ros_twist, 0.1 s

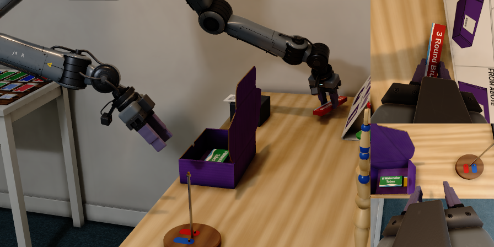R 245 -263 175, 63 9 -77, 14 -99 0, 56. L 557 492 45, 15 41 -90, 94 -34 0, 33. Base. Camera 809 -1533 730, -34 87 -35, 94 35 -5

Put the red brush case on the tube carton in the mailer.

right_twist: {linear: {x: 0.000, y: 0.000, z: 0.000}, angular: {x: 0.00, y: 0.00, z: 0.00}}
right_gripper: {position: 0.056}
left_twist: {linear: {x: -0.004, y: 0.000, z: 0.244}, angular: {x: 0.00, y: 0.00, z: 0.00}}
left_gripper: {position: 0.031}
cmd_vel: {linear: {x: 0.000, y: 0.000}, angular: {z: 0.00}}
